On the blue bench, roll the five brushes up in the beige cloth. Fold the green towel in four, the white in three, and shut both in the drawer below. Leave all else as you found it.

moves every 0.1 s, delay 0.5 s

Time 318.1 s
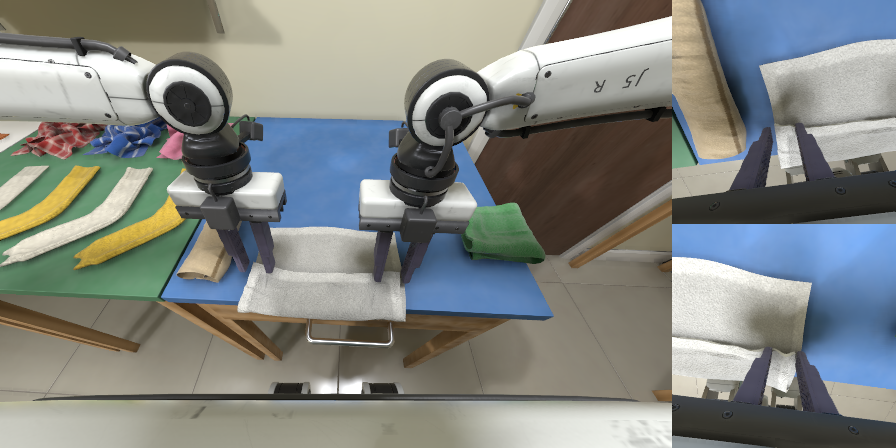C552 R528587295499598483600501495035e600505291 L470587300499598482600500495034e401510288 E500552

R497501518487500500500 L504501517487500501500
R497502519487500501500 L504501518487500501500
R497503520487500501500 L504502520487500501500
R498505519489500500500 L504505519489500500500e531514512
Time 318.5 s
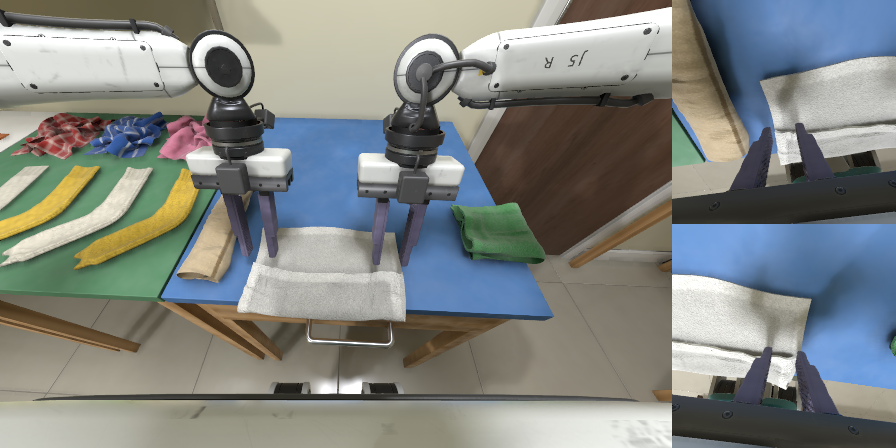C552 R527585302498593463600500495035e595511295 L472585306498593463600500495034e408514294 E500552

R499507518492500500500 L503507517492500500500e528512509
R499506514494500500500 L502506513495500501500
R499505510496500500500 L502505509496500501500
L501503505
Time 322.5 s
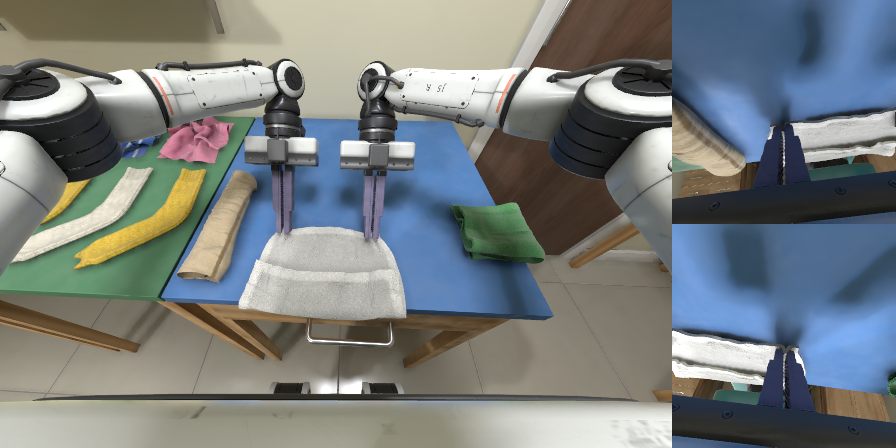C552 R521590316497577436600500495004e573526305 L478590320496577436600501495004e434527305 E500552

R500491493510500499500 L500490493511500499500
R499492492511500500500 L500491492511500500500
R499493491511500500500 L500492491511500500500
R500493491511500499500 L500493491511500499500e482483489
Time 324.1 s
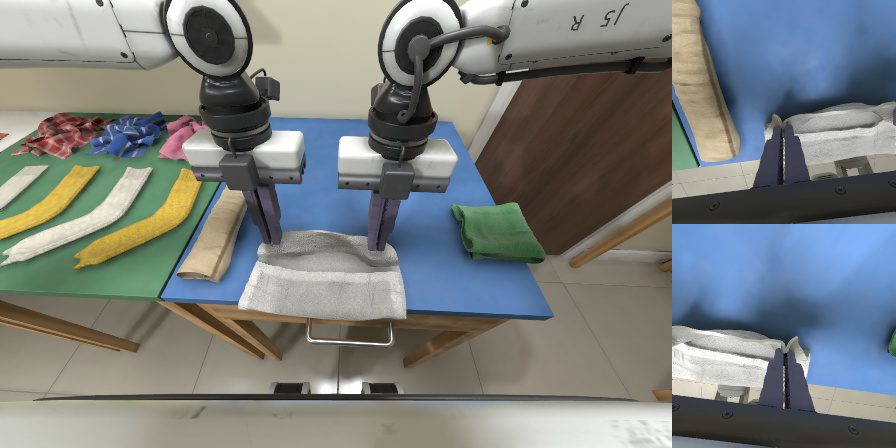C552 R521579303499600492600501495003e594500292 L478578306500600493600500496004e406504289 E500552

hold
R500500500
hold
R500500501501500500500 L500500501
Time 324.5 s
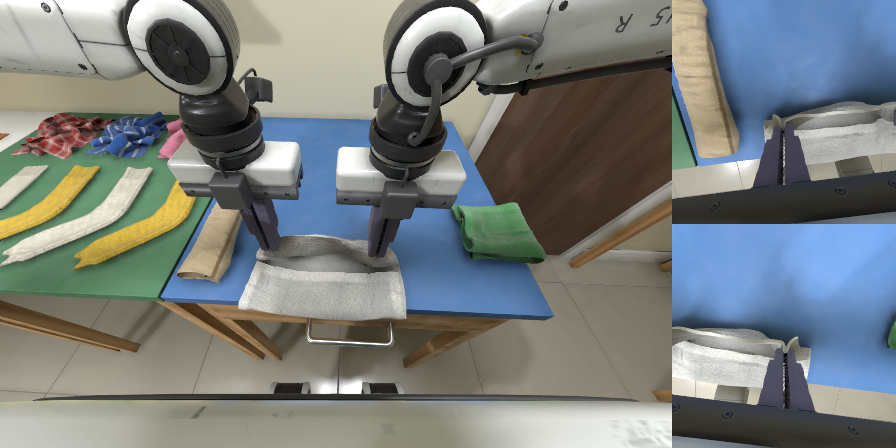C552 R521578301499600500600501494003e594497290 L478578303500600500600500496004e405502287 E500552

R500500502 L500500502 B499500500
R500500503 L500500503 B497500500
R500500504 L500500504501500500500 B496500500
R500500505 L500500505 B495500500
R500500506e498498500 L500500506 B494500500
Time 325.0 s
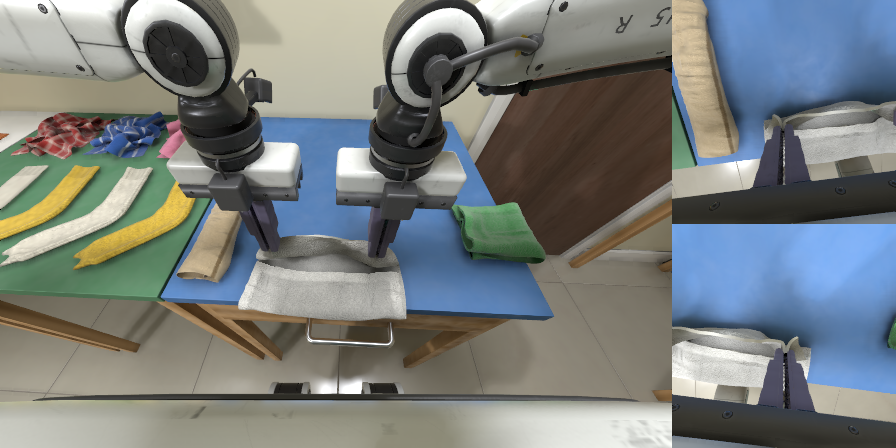C552 R521578301500600500600500495003e594497290 L478578303500600500600500496004e405503287 E500552

R500500507 L500500507 B492500500
R500500508 L500500508 B491500500
R500500510 L500500510 B491500500
R500500511 L500500511 B490500500
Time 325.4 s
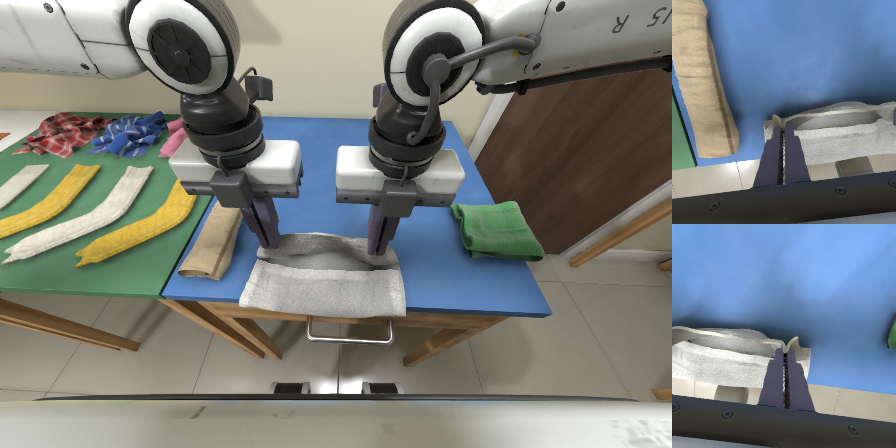C552 R521578303500600500600500495003e594497290 L478578305500600500600500496004e405503288 E500552

R500500512 L500500512e503499501 B489500500
R500500512 L500500512e503499501 B488500500
R500500513 L500500513e503500502 B487500500
R500500514 L500500514 B486500500
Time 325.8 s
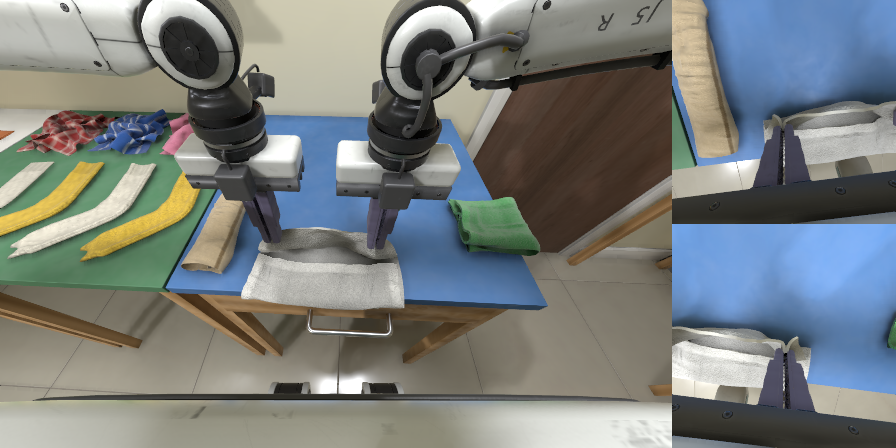C552 R521579306500600500600500495003e593498291 L478578309500600500600500496004e406504289 E500552

R500500514 L500500514 B485500500
R500500515 L500500515 B485500499
R500500516 L500500516 B485500499
R500500516 L500500516 B484500500
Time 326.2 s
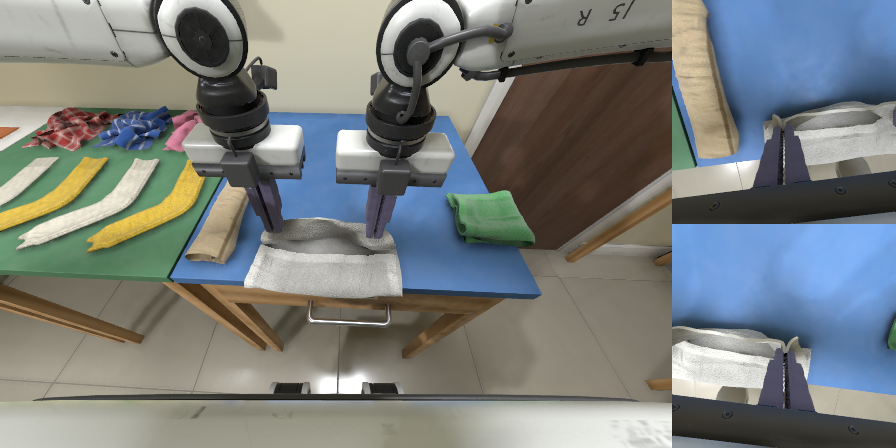C552 R521578312500600500600500495003e592499292 L478578314500600500600500496004e407503289 E500552

R500500516 L500500516 B483500500
R500500516 L500500516 B483500500
R500500517 L500500517 B484500500
R500500517 L500500517 B484500500
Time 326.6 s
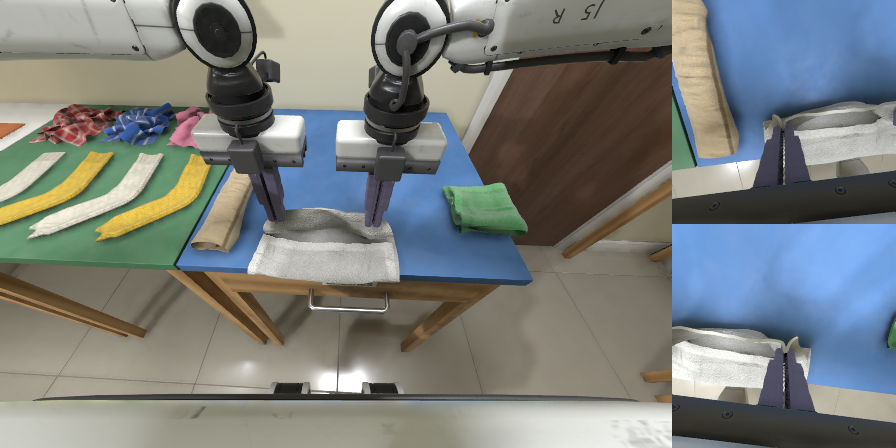C552 R521578318500600500600500495003e591500293 L478578321500600500600500496004e409505291 E500552

R500500517 L500500517 B483500500
R500500517 L500500517 B483500500
R500500517 L500500517e508499503 B483500500
R500500517 L500500517 B483500500
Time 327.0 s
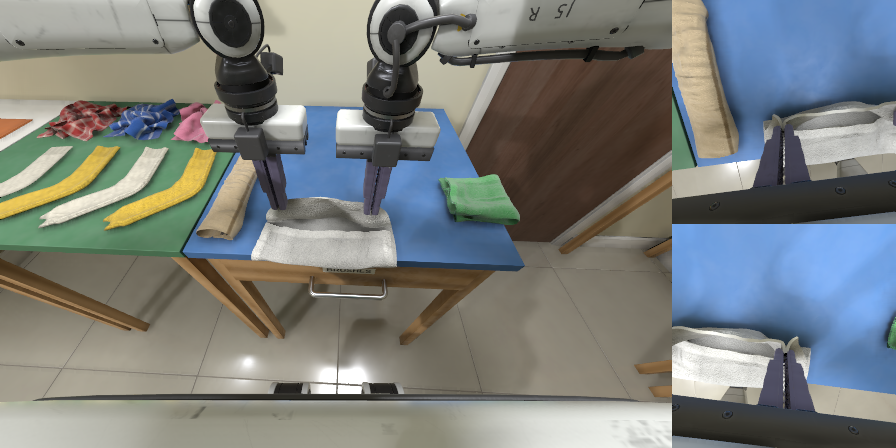C552 R521578325500600500600500495003e589502295 L478578328500600500600500496004e411506293 E500552

R500500516 L500499516 B484500500
R500500516 L500500515 B484500500
R500500516 L500501516 B485500500
R500500515 L500500515 B485500500
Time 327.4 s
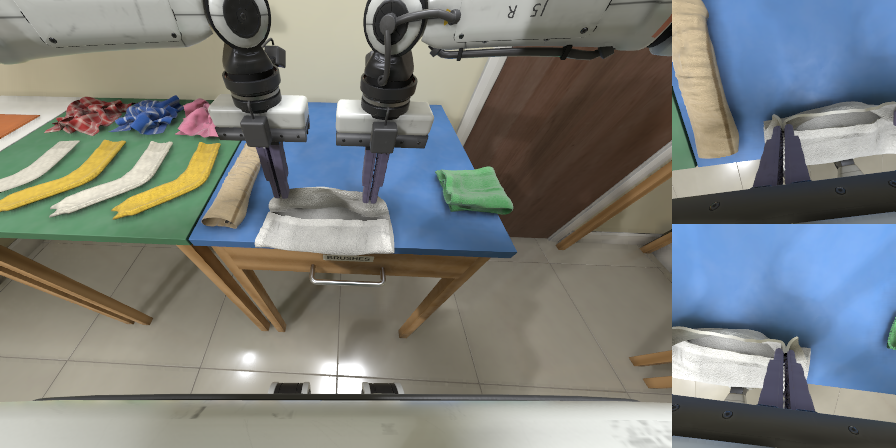C552 R521578333500600500600500495003e586504296 L478578335500600500600500496004e415507295 E500552

R500500514 L501500514 B486500499
R500500513 L500500514 B486500499
R500500513 L500500513 B487500500
R500500512 L500500512 B488500500
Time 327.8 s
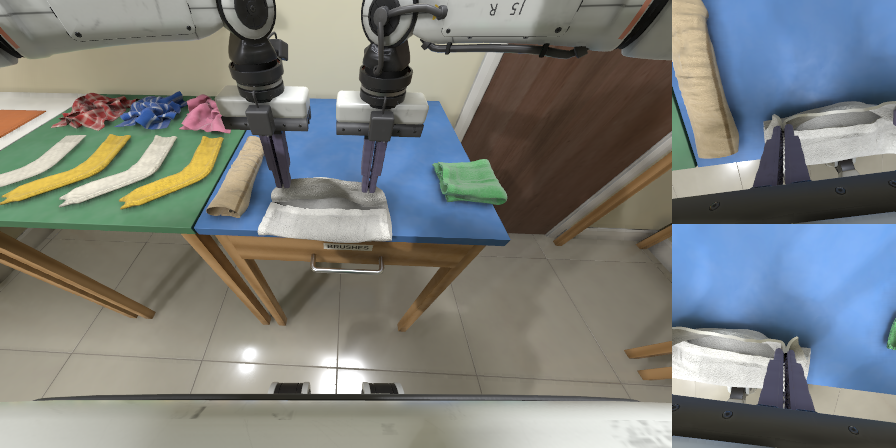C552 R521578340500600500600500495003e583505298 L478578342500600500600500496004e418508296 E500552

R500500511 L500500511 B489500500
R500500510 L500500510 B490500500
R500500509 L500500509 B491500500
R500500508 L500500508 B492500500
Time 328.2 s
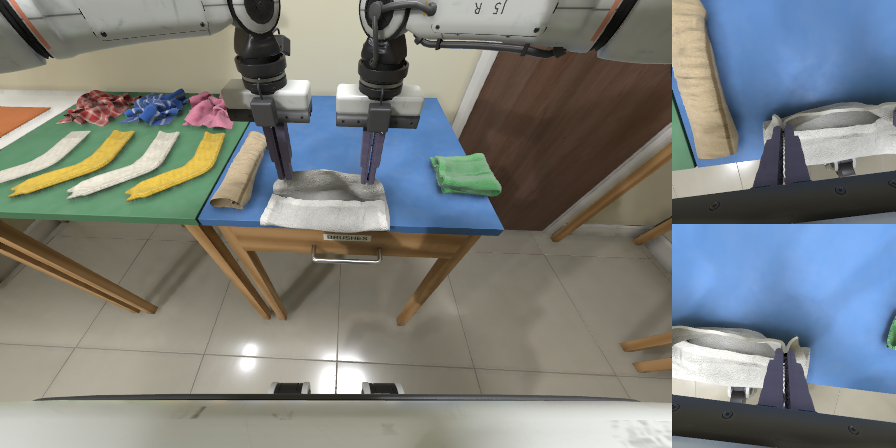C552 R521578346500600500600500495003e580507299 L478578348500600500600500496004e422509298 E500552

R500501507 L500500507 B493500500
R500500506 L500500506 B494500500
R500500505 L500500505 B496500500
R500500504 L500500503 B497500500
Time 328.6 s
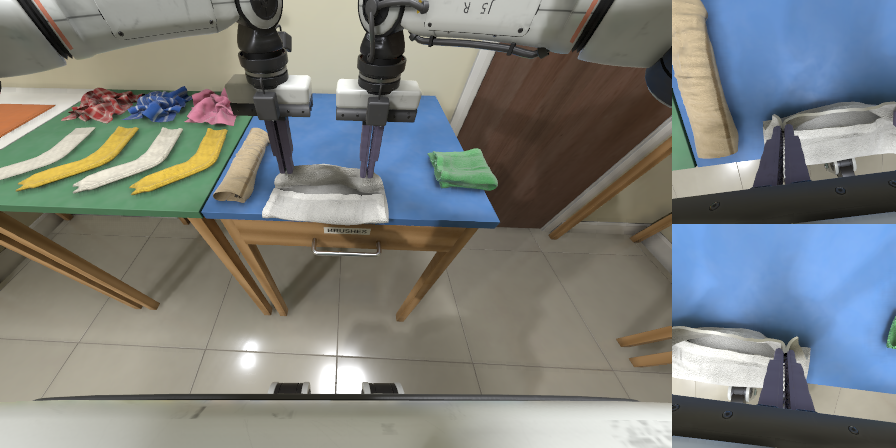C552 R521578350500600500600500495003e577508300 L478577353500600500600500496004e424510299 E500552

L500500502 B498500500
R500500501
hold
hold
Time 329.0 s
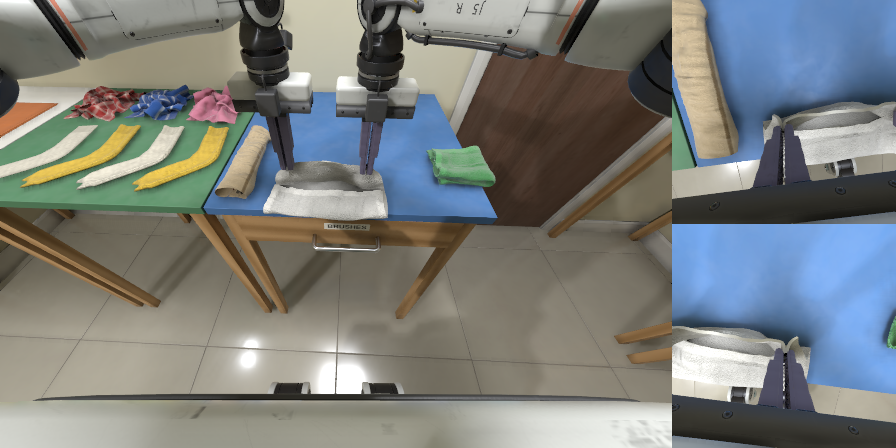C552 R521578353500600500600500495003e575509301 L478578355500600500600500496004e426511300 E500552

hold
R500500498503500500500 L500500498503500500500
R500500495506500500500 L499500495506500500500
R501499492508500499500 L499500493509500500500
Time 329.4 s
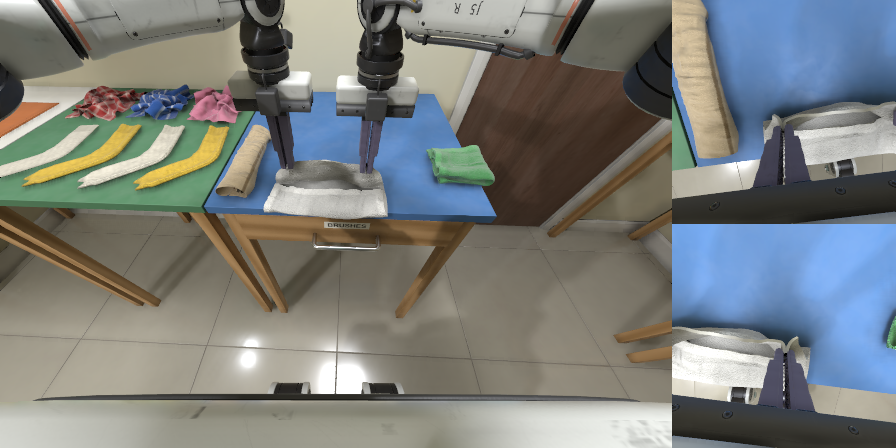C552 R521578353500600500600500495003e575509301 L478578356500600500600500496004e427511300 E500552

R500500491510500499500 L499500491510500499500
R500500491511500499500 L499500490511500499500
R500500491511500500500 L499500491511500499500
R500499491511499500500 L500501491511500499500
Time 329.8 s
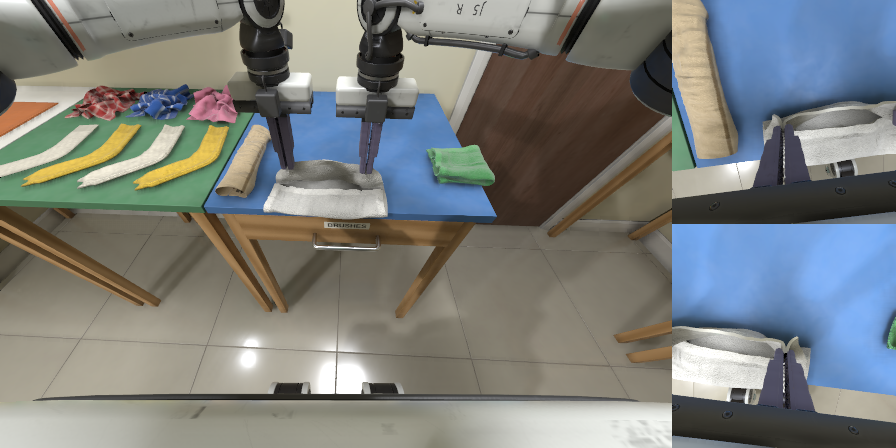C552 R521579352500600505600500495003e578508300 L477578355500600505600501496004e424510299 E500552

R500500492511499500500 L499501492511500499500
R499500492511500499500 L499501492511500500500
R499501492511500499500 L500501492511500500500e490493492
R500502493511500499500 L500502493511500500500
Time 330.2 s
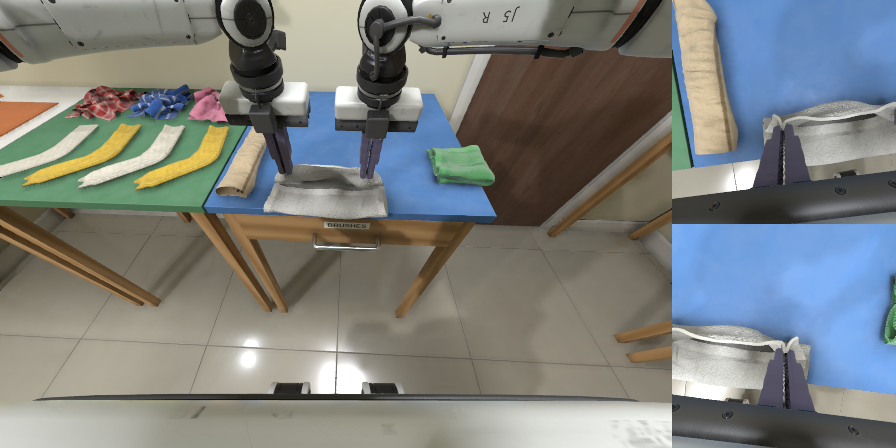C552 R521578349501598521600500495003e584503297 L477578351501598521600500496004e414508295 E500552

R500502494511500500500 L500503493511500499500
R500503494511500499500 L499504493511500499500
R500504494512500499500 L499504493511500500500
R500505493512500499500 L500504493511500500500
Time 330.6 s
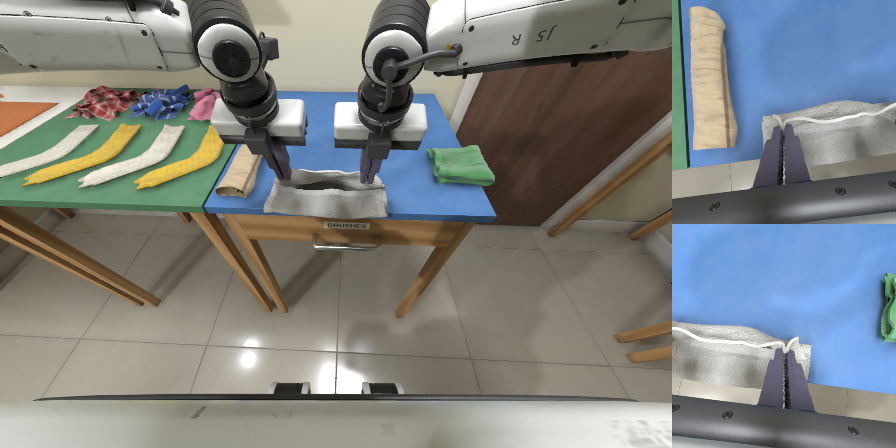C552 R520579345502593537600500496003e588499294 L477578347501593538600500496004e408505291 E500552

R500504493511500500500 L500505493511500500500
R500504494511500500500e491496500 L499506493512500499500
R500505494511501499500 L499506493512500499500
R500506493511501499500 L500505494511500500500e503504504
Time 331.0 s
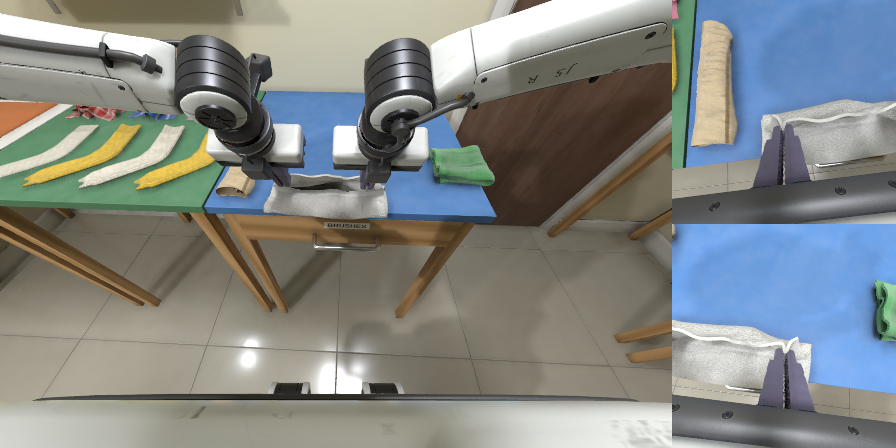C552 R520580342502585553600500496003e588497292 L477580344502585553600500496004e405505289 E500552

R500506493511500499500 L500506494511500500500e506506506
R500506494511500499500 L500507494511500500500e506510508
R499506495510500500500 L499506494509500500500e506510507
R499505496507500500500 L500505496507500500500e505507506
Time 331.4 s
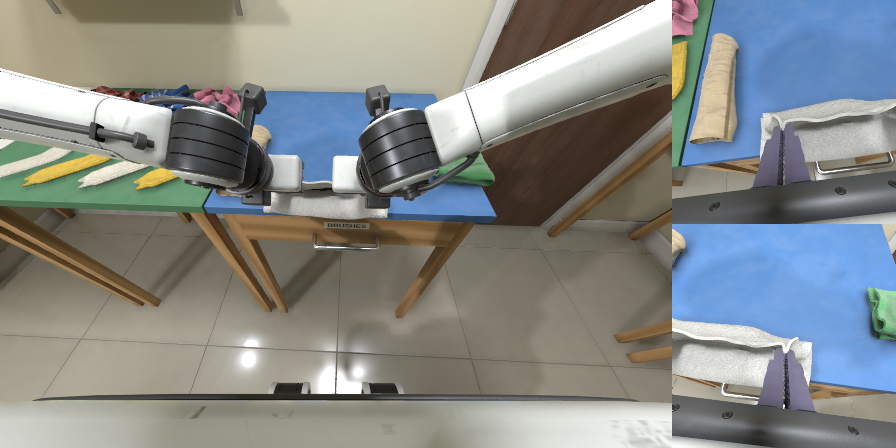C552 R520582339503574567600500496003e584495293 L477582341503574567600500496004e404508289 E500552

R501504497505500500500 L501504497505500500500
hold
hold
hold
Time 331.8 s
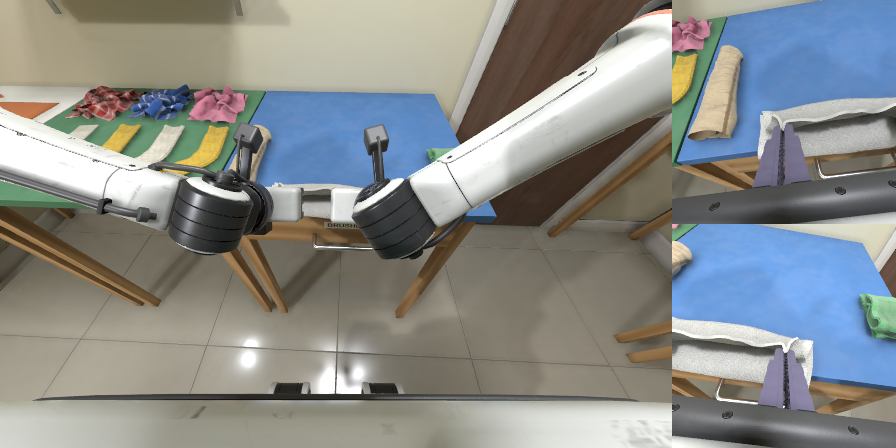C552 R520584337503562578600500496003e577498296 L477584338503562578600500496004e407511292 E500552

R501500500500500500510 L498500500500500500505
R502500500500500500511 L497500500500500500511
R503500499 L497500500
R503500499500500500519 L497500500500500500518
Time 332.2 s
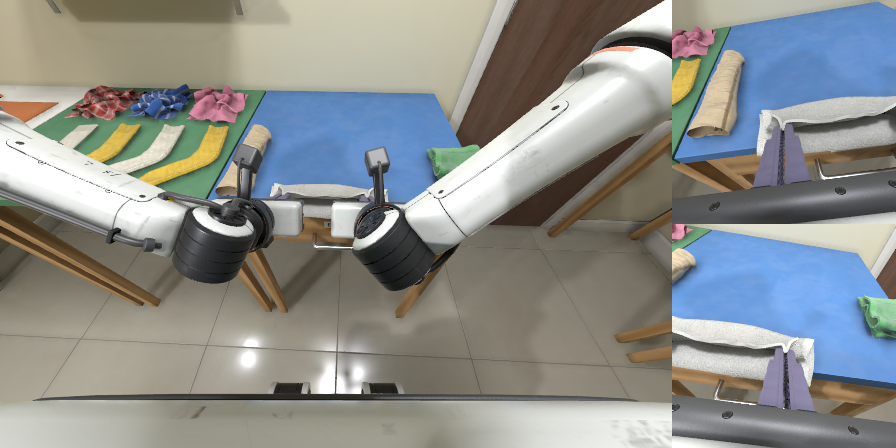C552 R520585336503559581600500496003e575499297 L477585337503559581600500496004e408513293 E500552

R503500500 L497500499
R503500499499500500505 L496500498499500500506
R503499493496500500500 L497499493496500500500
R502499486492500500505 L497499487492500500505
R502499483490500500500 L496499485489500500500
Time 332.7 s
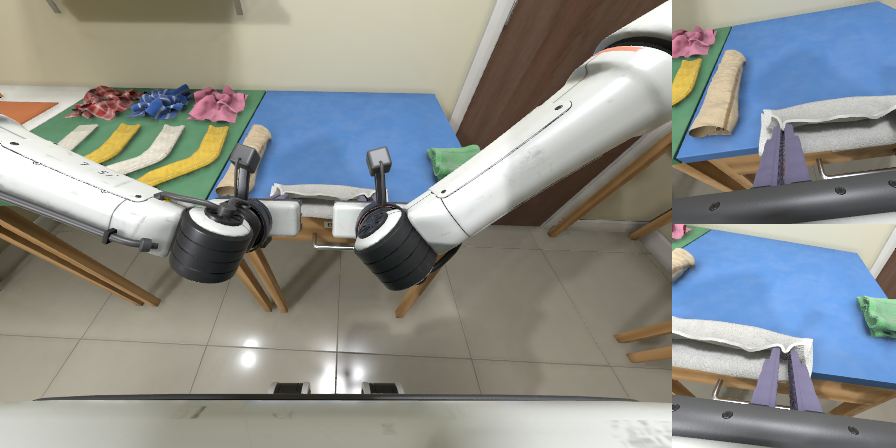C552 R521585336503559581600500496022e576499297 L476585337503559581600500496014e406513293 E500552

R502499484490500501500 L497499485488500501500
R502498484490500501500 L497499484489500501500e495487492
R503498484490500500503 L498498484489500501500
R502497483489500500500e512491491 L497497484489500500500
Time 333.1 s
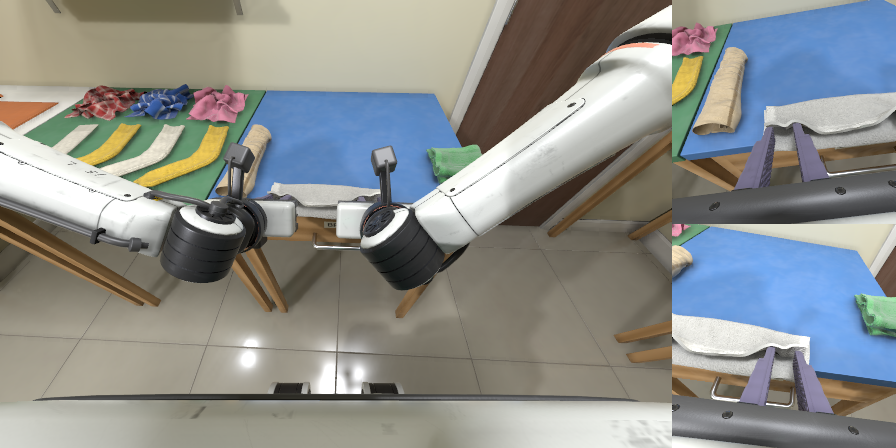C552 R522585334503562578600500496032e579497295 L474585335503562578600500496033e404511290 E500552

R503496484489500501500e513492490 L497496485489500500503
R504495484490500501500 L498496484489500501500
R504495485491500500500 L499496485489500501500
R503497490494500500500 L499497491493500500500
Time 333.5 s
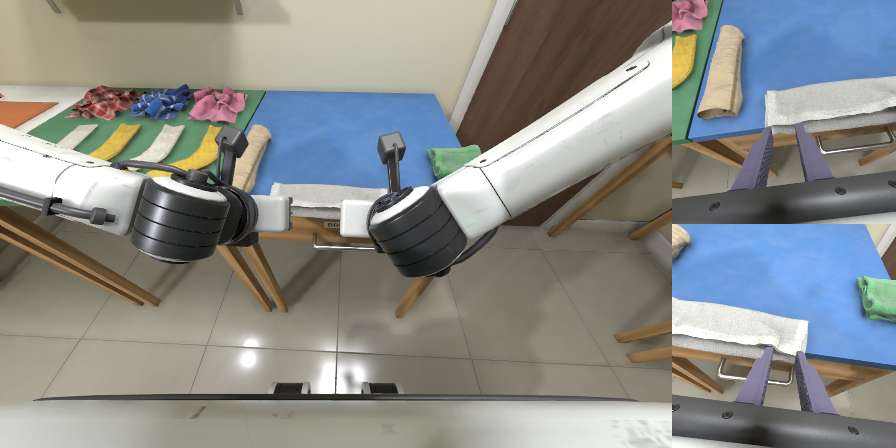C552 R523585326503573568600500496035e585495293 L473585328503574567600500496033e401507287 E500552

L499499497
hold
hold
hold
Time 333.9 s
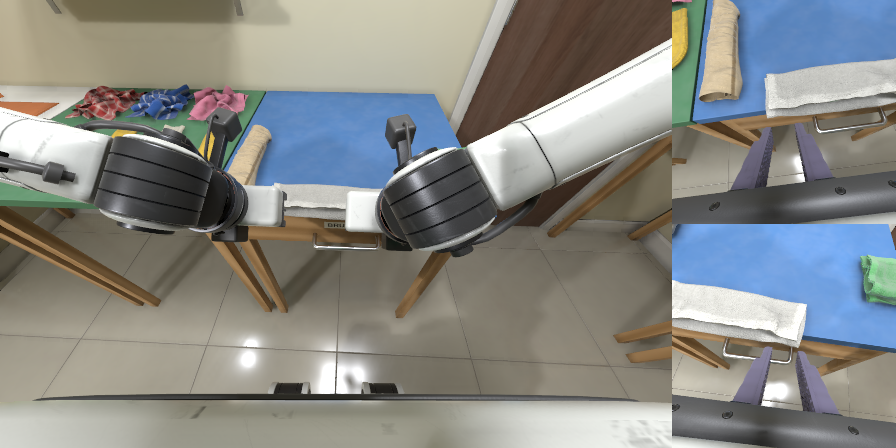C552 R525583319502583556600500496035e590492289 L472583321502584553600500495033e399504283 E500552

hold
R509498501499500502503
R519495501499500504508
R529492502499500507500
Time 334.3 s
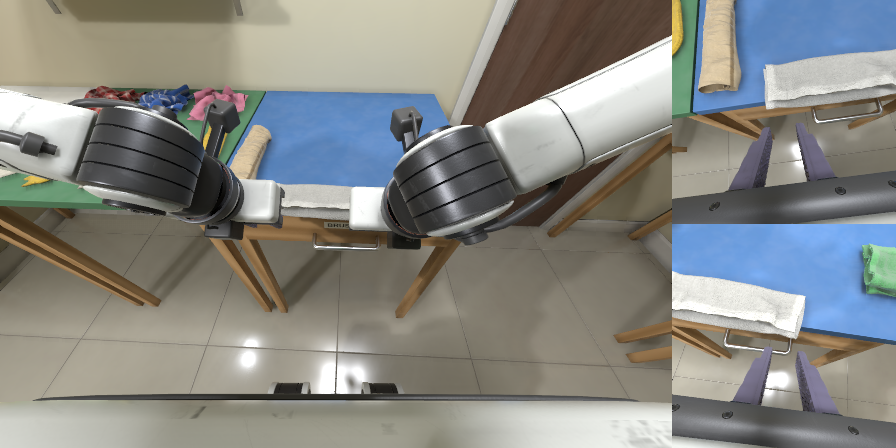C552 R525582318502585553600500496035e591492288 L472583320502587550600500496036e398503283 E500552

R534490502499500508505
R537490502499500509500e560520456
R538491502498500509505e556525450
R537492503498500509500
R537493504499500509505
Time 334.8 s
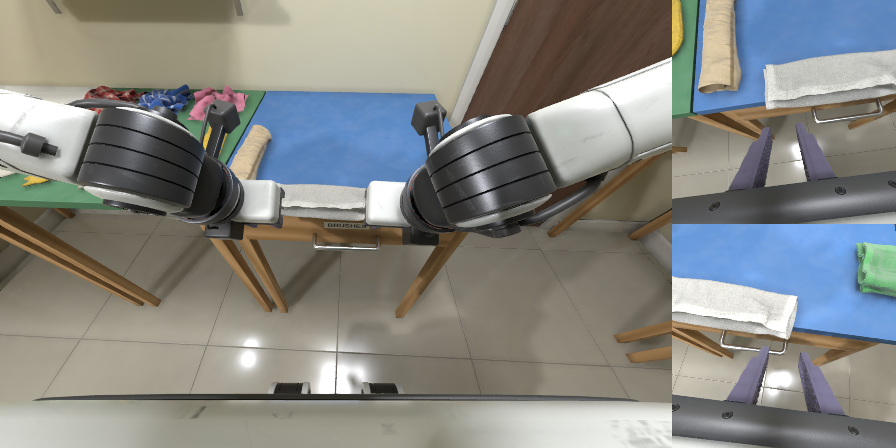C552 R533580318497585552600506496043e605495282 L472583320502587550600500496036e398504283 E500552

R538494504499500509500
R538495504498500510504
R538497505498499510500
R538498506499499510504
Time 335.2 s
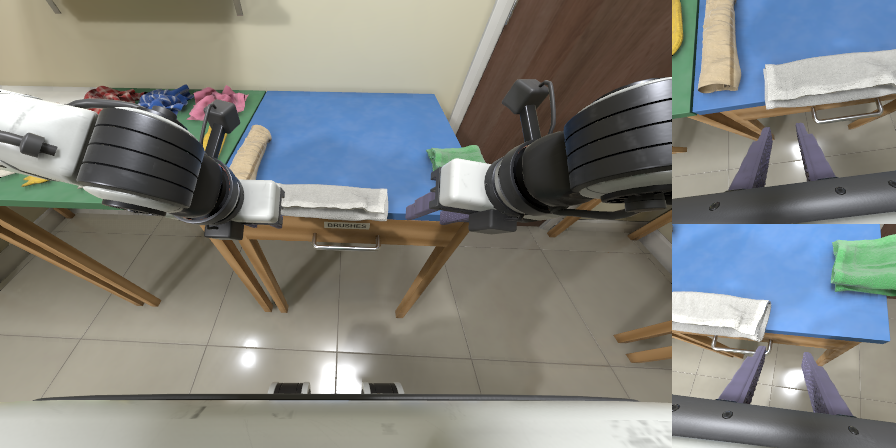C552 R549576319484585550598520496053e629506262 L472583320502587550600500495036e398504283 E500552

R538499508499499509500
R537500510499499509503
R536500512498499508500
R536500513499499508503
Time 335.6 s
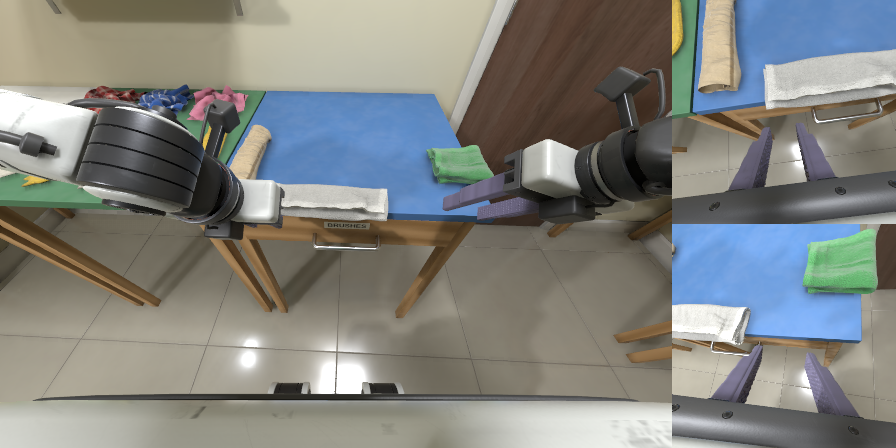C552 R565574321471583548594535496062e641525240 L472583320502587550600500495036e398503283 E500552

R536500515499499508500
R536500517499499509504
R534499519499499509500
R532500521499499509505
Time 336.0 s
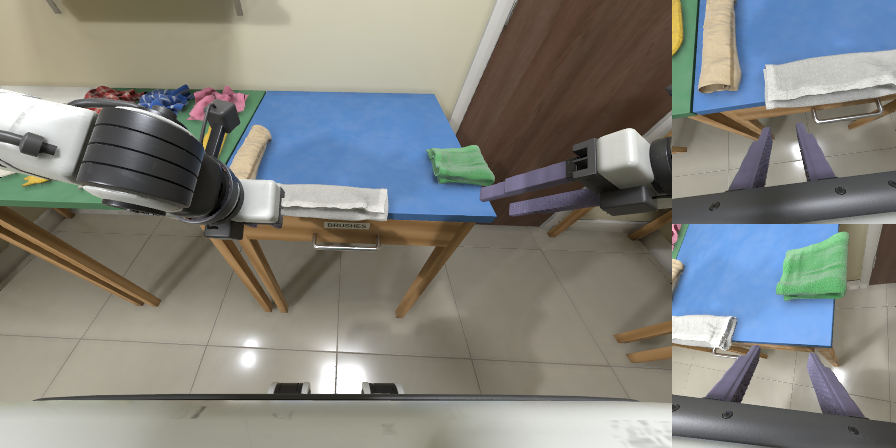C552 R582573325459579546588548497069e642535228 L472583320502587550600500496036e398503283 E500552

R529500524498499510500
R525500528498499511500
R515502533498499512500
R506504537499499511500
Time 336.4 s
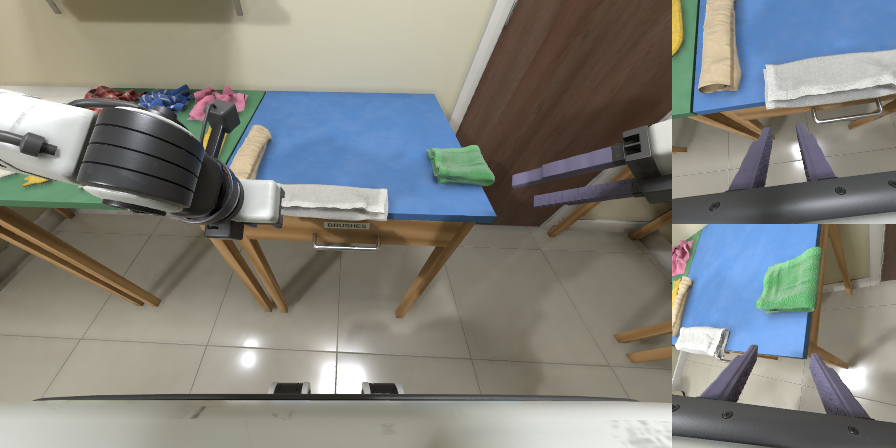C552 R597573332447573543580560498076e642534229 L472583320502587550600500496036e398503283 E500552

R499510538499499509500
R496514537500500506503
R494515533500500505500
R494514529500500504500
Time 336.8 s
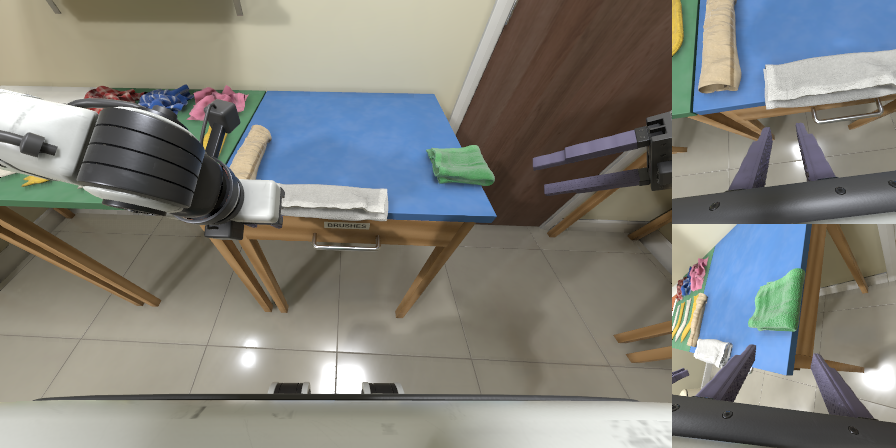C552 R607573344434564540569573497081e641527243 L472583320502587550600500496036e398503283 E500552

R495512523500500503500
R496508516
R498504508
R500501503500501500500
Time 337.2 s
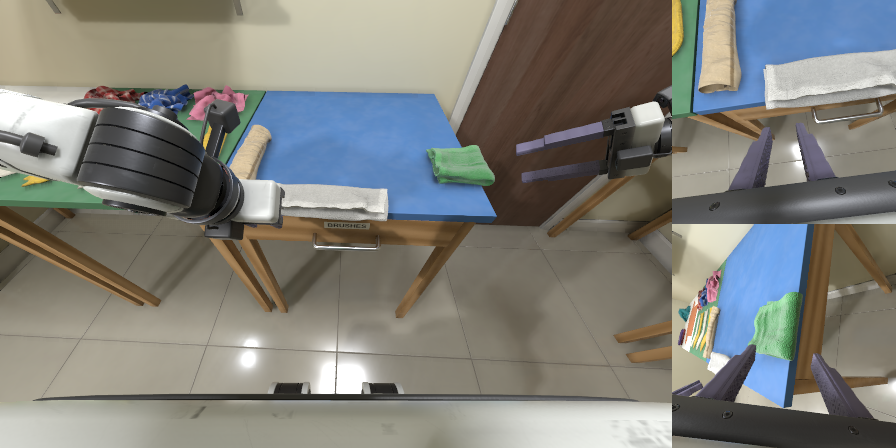C552 R605579360426556537560580498084e633527264 L472583320502587550600500496036e398503283 E500552

hold
R500500500
hold
hold
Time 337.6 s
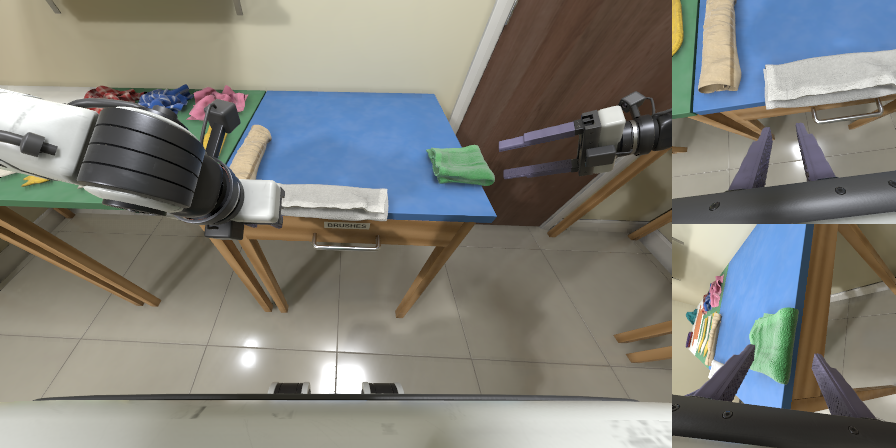C552 R603583367425554537558582498084e627531274 L472583320502587550600500496036e398503283 E500552

R498502501
R494504503500500500497
R490506505
R489507506
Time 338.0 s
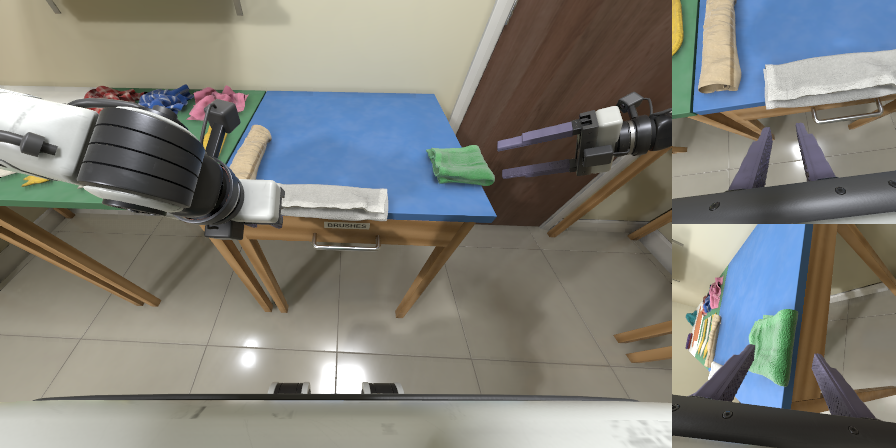C552 R603583367425554537557582497084e627531273 L472583320502587550600500496036e398503283 E500552

R488508506500500500496
R488508505500500500494
R488508505
R490507505500500500497
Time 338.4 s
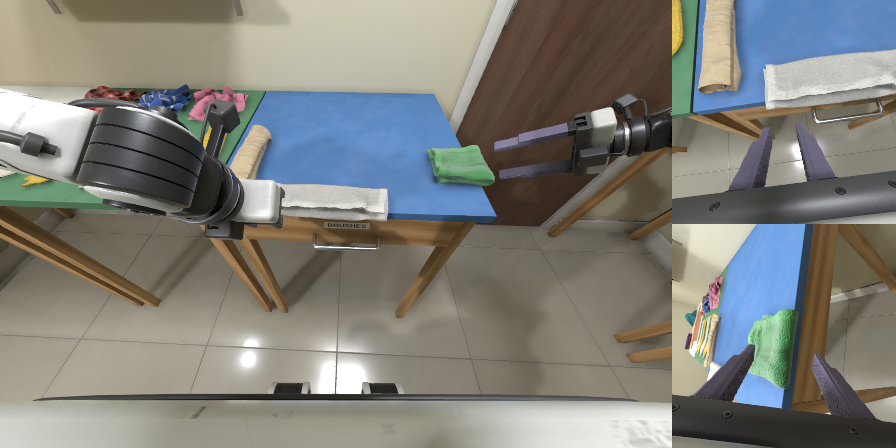C552 R601584368425554537557582497084e627531274 L472583320502587550600500496036e398503283 E500552

R493505504
R495503503
R497502501
hold
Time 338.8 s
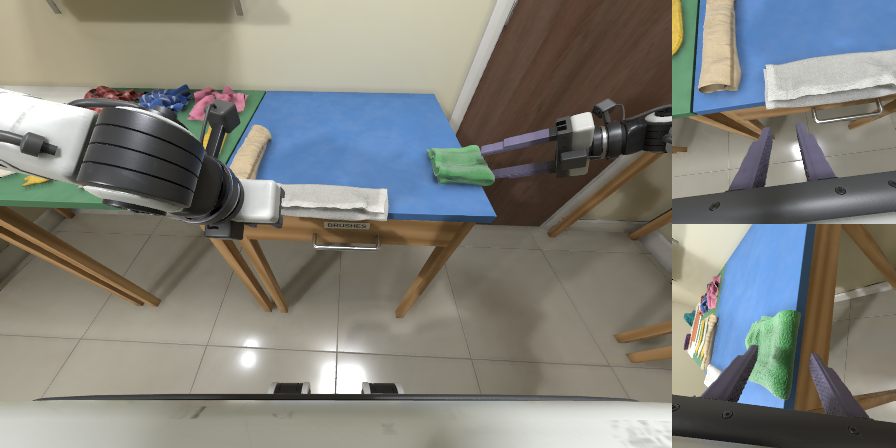C552 R596588371425554537557582497075e626533276 L472583320502587550600500496036e398503283 E500552

hold
hold
R500500500500500500491
hold
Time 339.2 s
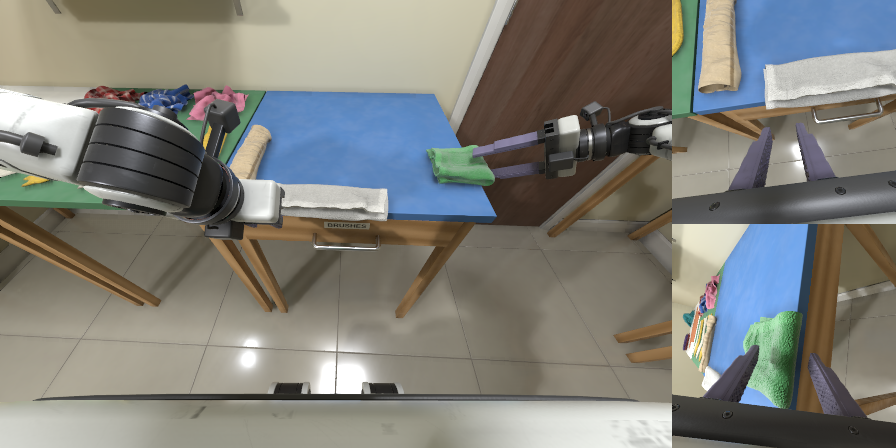C552 R594589372425554537557582497072e625533277 L472583320502587550600500496036e398503283 E500552

hold
hold
R500499500500500500491
hold
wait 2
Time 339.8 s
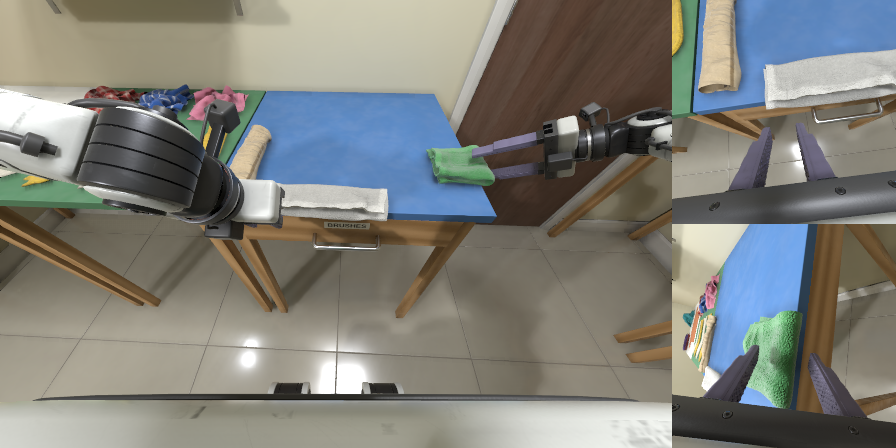C552 R594589372425554537557582497063e625533277 L472583320502587550600500496036e398503283 E500552

R500500500500500500491
hold
hold
hold
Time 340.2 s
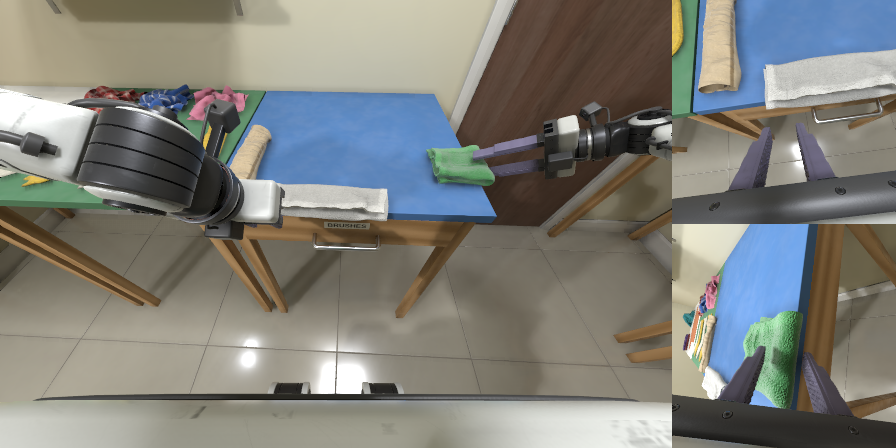C552 R594589372425554537557582497054e625533277 L472583320502587550600500496036e398503283 E500552

R500500500500500500491
hold
hold
hold
R500500500500500500491
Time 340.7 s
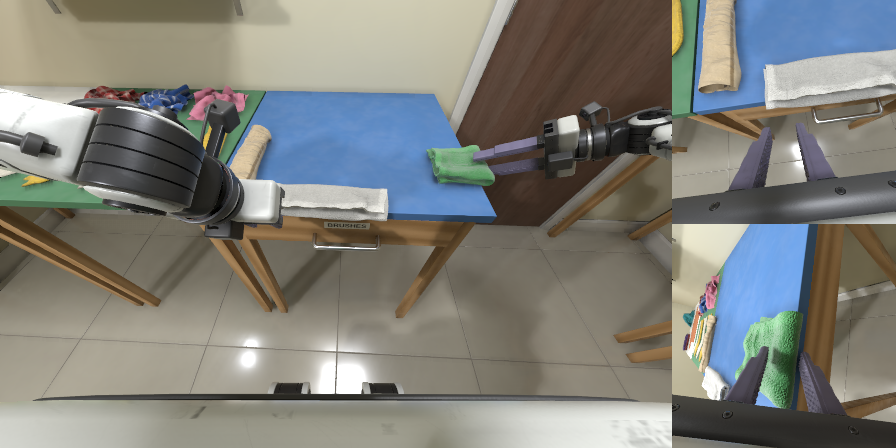C552 R594589372425554537557582497045e625533277 L472583320502587550600500496036e398503283 E500552

hold
hold
hold
hold
hold
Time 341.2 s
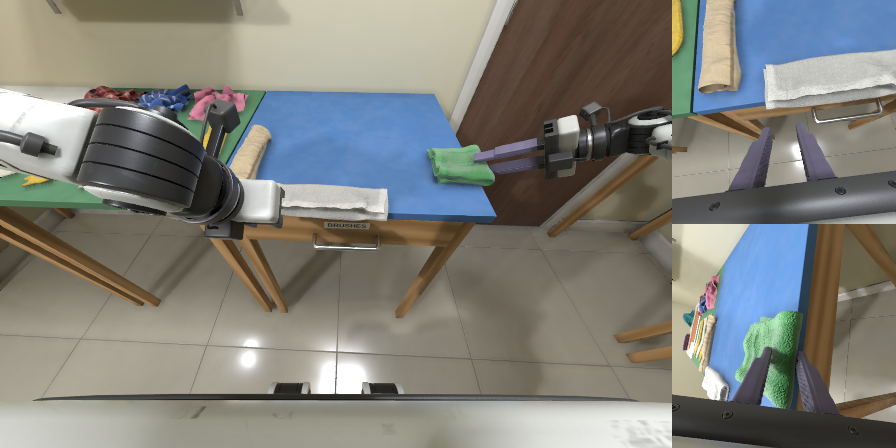C552 R594589372425554537557582497028e625533277 L472583320502587550600500496036e398503283 E500552

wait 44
R500500500500500500490
hold
hold
hold
R500499500500500500491
hold
R500500500
hold
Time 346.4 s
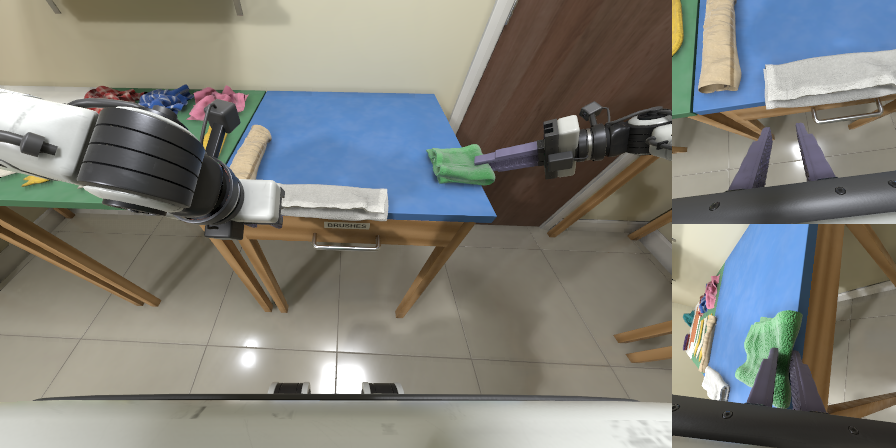C552 R594589372425554537557582497018e625533277 L472583320502587550600500496036e398503283 E500552

R500500500500500500494
hold
R500500500500500500495
R500500500500500500495
R500500500500500500495
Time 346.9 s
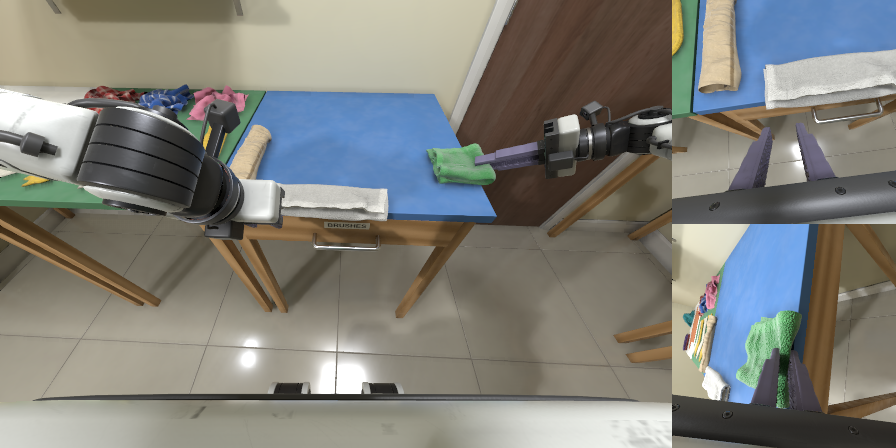C552 R594589372425554537558582497013e625533277 L472583320502587550600500496036e398503283 E500552

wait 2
R500496500500500499500
R499491500500500498500
R498485499500500496500
R498482499500500494500
R498481499500500494500e502479496
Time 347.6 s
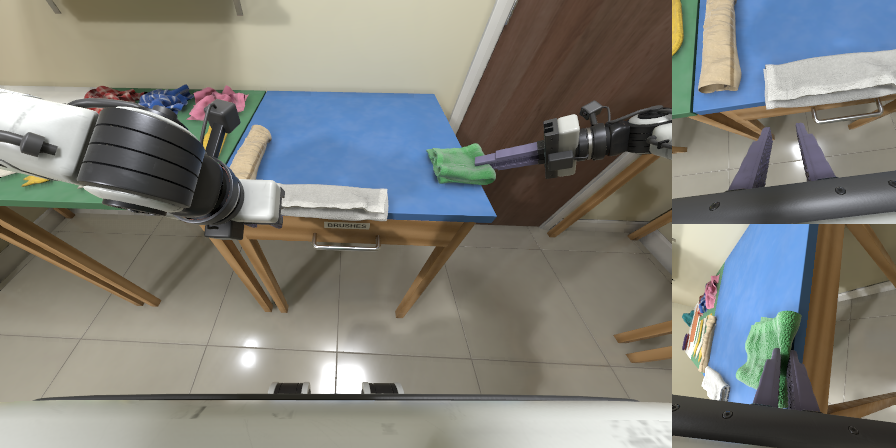C552 R594589372425555537558582497010e625533277 L472583320502587550600500496036e398503283 E500552

R496482499499500494500e501481495
R495482499499500493500e501483495
R495482499500500492500e501484495
R495483498500499492500e501488495
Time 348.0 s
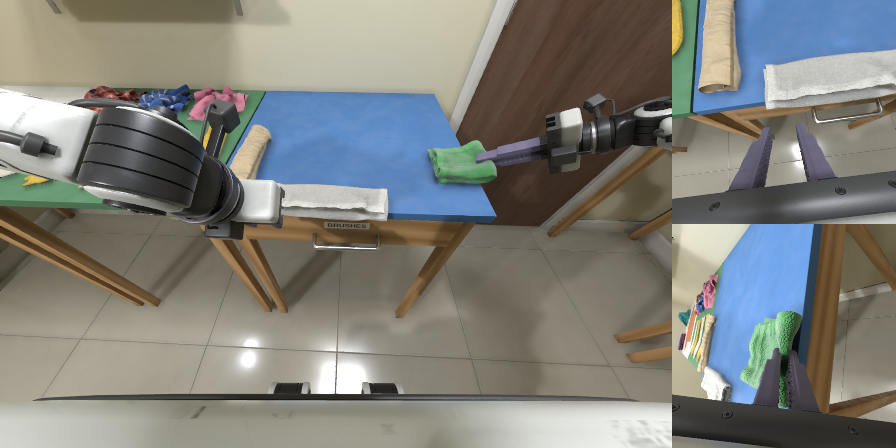C552 R593584372428558537562579497010e627528274 L472583320502587550600500496036e398503283 E500552

R495483498500500493500
R495482497499500493500
R495482496499500493500
R496482496500500493500
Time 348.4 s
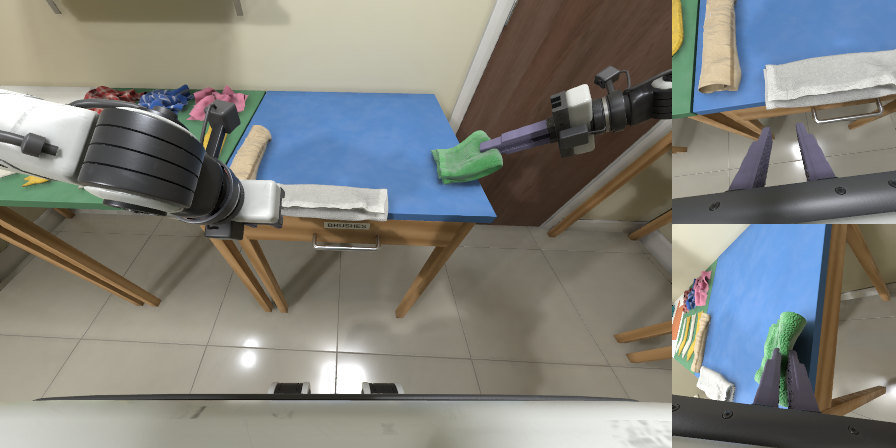C552 R591577371434566537570572497009e627520272 L472583320502587550600500496036e398504283 E500552

R497482495500500495500e501493495
R497482493499499496500e501495494
R498483491499499496500
R499484491500500496500
